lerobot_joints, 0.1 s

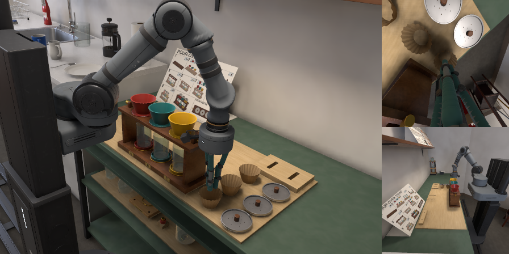R joints 95 -53 37 118 -8 29 -45, 291 -377 866, 0 0 -100, -8 -100 0, 10. Torso joints 770. Base. Camera -359 -934 1500, 62 63 -46, 73 -68 5
{"j1.pos": 95.0, "j2.pos": -53.0, "j3.pos": 36.6, "j4.pos": 118.2, "j5.pos": -7.6, "j6.pos": 29.3, "j7.pos": -44.7, "grip.pos": 8, "t1.pos": 770.2, "forward.pos": 0.0, "left.pos": 0.0, "turn_left.pos": 0.0}

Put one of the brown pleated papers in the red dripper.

{"j1.pos": 95.0, "j2.pos": -53.1, "j3.pos": 39.0, "j4.pos": 118.1, "j5.pos": -7.0, "j6.pos": 26.8, "j7.pos": -44.0, "grip.pos": 8, "t1.pos": 770.1, "forward.pos": 0.0, "left.pos": 0.2, "turn_left.pos": 0.0}
